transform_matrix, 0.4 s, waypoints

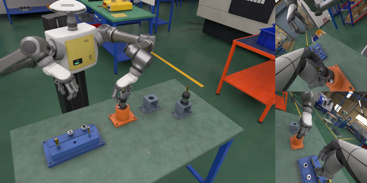R 548 -350 253, -1 0 -100, 92 39 -1, 30, tips 15 28 134, 25 74 135, 7 74 135, -11 74 131. L 641 -107 148, 1 0 -100, 29 96 0, 34, tips 14 -25 134, 26 -75 135, 7 -76 135, -11 -45 62. Base. Camera 1235 -666 774, -54 61 -58, 73 68 4
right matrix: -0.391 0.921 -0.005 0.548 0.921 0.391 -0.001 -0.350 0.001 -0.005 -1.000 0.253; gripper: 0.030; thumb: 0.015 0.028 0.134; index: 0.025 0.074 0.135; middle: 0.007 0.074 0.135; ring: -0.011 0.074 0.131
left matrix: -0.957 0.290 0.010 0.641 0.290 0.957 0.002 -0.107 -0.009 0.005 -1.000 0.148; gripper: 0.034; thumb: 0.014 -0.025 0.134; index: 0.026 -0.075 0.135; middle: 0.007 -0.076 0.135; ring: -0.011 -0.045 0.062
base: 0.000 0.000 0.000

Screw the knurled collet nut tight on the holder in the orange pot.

right matrix: -0.397 0.918 -0.003 0.547 0.918 0.397 0.002 -0.350 0.003 -0.002 -1.000 0.253; thumb: 0.014 0.027 0.133; index: 0.026 0.075 0.136; ring: -0.011 0.075 0.131
left matrix: -0.825 0.565 -0.004 0.641 0.565 0.825 0.000 -0.108 0.003 -0.003 -1.000 0.148; gripper: 0.037; thumb: 0.014 -0.023 0.134; index: 0.026 -0.076 0.135; middle: 0.007 -0.077 0.135; ring: -0.010 -0.045 0.062
base: 0.000 0.000 0.001
